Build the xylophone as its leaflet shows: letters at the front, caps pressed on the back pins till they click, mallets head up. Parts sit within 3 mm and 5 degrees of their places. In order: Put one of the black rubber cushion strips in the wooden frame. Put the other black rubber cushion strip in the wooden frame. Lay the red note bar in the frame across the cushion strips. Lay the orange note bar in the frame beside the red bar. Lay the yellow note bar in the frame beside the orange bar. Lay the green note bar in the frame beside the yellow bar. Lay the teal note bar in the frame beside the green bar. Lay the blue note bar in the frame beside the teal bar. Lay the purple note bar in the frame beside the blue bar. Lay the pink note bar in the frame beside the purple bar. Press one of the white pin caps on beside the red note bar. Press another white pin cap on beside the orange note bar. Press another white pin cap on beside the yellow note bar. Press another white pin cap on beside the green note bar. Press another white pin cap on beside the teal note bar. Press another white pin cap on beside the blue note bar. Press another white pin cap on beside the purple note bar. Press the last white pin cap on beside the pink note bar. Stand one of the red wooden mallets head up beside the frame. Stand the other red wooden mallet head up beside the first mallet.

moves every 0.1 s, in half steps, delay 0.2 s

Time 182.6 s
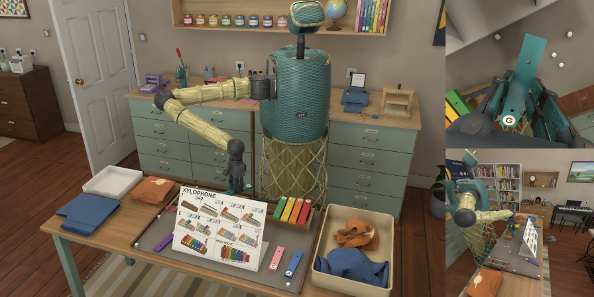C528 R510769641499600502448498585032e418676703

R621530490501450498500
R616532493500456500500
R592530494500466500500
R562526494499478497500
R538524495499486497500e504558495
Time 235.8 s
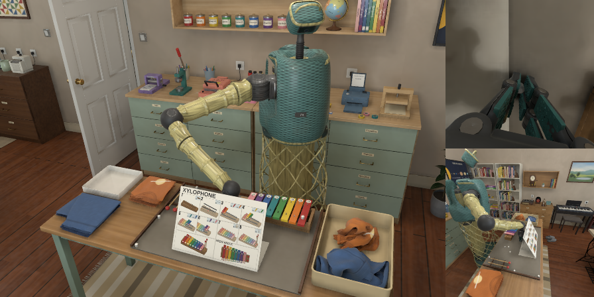C528 R500808611500600501559499581010e428693682

hold
R501490498
R503472499
R510454497
R525440497e483476528
R553432496
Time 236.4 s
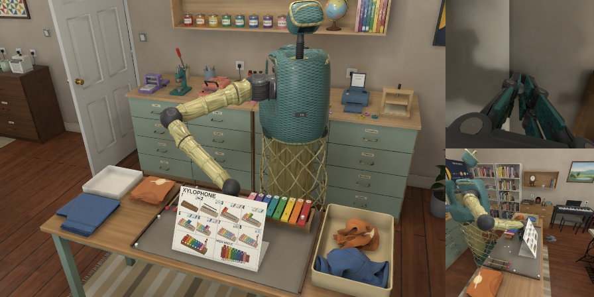C528 R500804612500600501559499581009e427691683

R580430498
R595432498
R601436498503502499500
R603442499e521482463
R605446499e527486457
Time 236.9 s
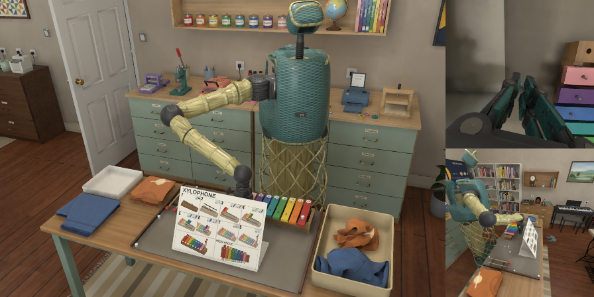C528 R516785611499600501559500581009e430686677

R610454499e538486446
R614462498
R617480502
R617498502e562500434
R607524504
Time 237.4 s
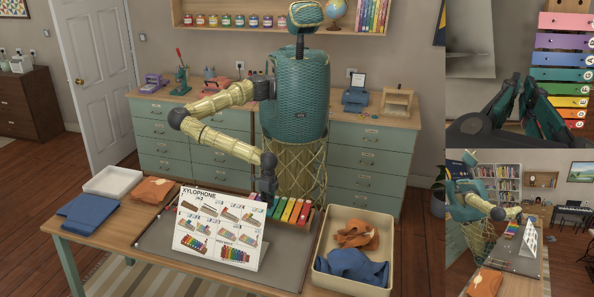C528 R545771612500600502560499580009e443683659

R592542505
R568548502
R543544499
R522540500
R509534499e497514503
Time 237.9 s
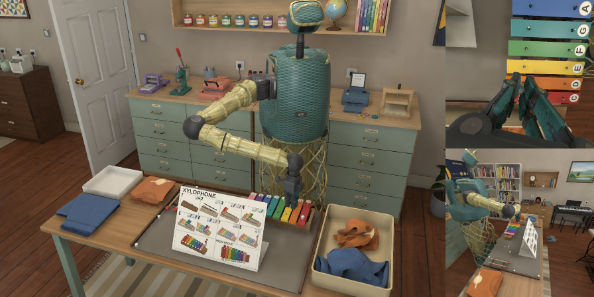C528 R572776613499600502560499580009e462688641

R505522498
hold
hold
hold
hold
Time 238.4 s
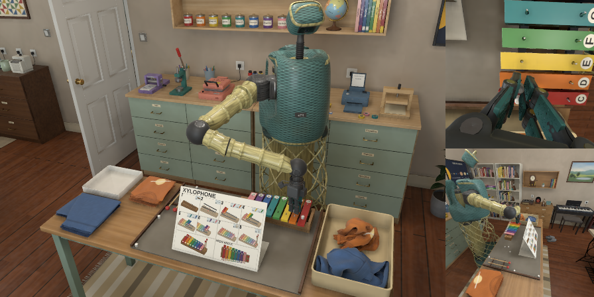C528 R575782613500600502560499580009e465692639

R499508497
R499514497
R500516500
R502514501498500499500
R501514498497500501500
